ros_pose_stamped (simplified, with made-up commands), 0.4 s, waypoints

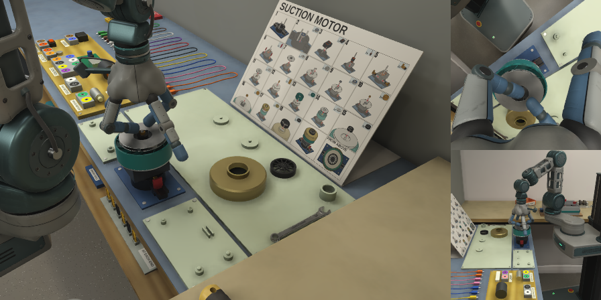R 384 -57 910, 0 0 -100, 100 -3 0, 12, tips 0 -17 129, 124 0 138, 0 14 127, -124 0 138. Base. Camera 23 -642 1349, 58 57 -58, 71 -71 1
pose: {position: {x: 0.3837, y: -0.0574, z: 0.9102}, orientation: {x: -0.717, y: -0.697, z: -0.001, w: 0.000}}
gripper: {position: 0.0116}
thumb: {thumb_x: 0.0000, thumb_y: -0.0167, thumb_z: 0.1285}
index: {index_x: 0.1237, index_y: 0.0000, index_z: 0.1384}
middle: {middle_x: 0.0000, middle_y: 0.0139, middle_z: 0.1270}
ring: {ring_x: -0.1239, ring_y: 0.0000, ring_z: 0.1383}
base: {forward: 0.0000, left: 0.0000, turn_left: 0.000}

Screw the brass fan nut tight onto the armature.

pose: {position: {x: 0.3697, y: -0.0775, z: 0.9100}, orientation: {x: -0.718, y: -0.696, z: -0.001, w: 0.000}}
gripper: {position: 0.0097}
thumb: {thumb_x: 0.0000, thumb_y: -0.0139, thumb_z: 0.1273}
index: {index_x: 0.1235, index_y: 0.0000, index_z: 0.1387}
middle: {middle_x: 0.0000, middle_y: 0.0140, middle_z: 0.1276}
ring: {ring_x: -0.1236, ring_y: 0.0000, ring_z: 0.1380}
base: {forward: 0.0004, left: 0.0000, turn_left: 0.004}
